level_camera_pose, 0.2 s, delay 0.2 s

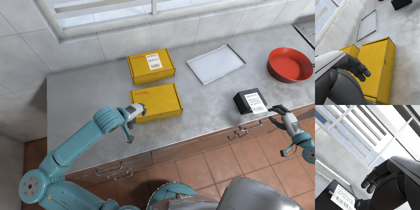R 548 741 325, -17 71 68, -17 -70 69, 24, tips 15 27 124, 21 66 125, 4 66 125. L -80 701 277, 0 100 0, -55 0 -83, 62, tips 15 -8 125, 21 -85 125, 4 -85 125. Base. Camera 1777, 1 89 45, 100 -1 0
R637685331483571568483430569024t500500500i500500500m500500500 L480675319500600500445500417062t500500500i500500500m500500500 B500500500

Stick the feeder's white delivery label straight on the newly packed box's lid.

R636690335483571568483430569024t500500501i500499501 Lm501500500
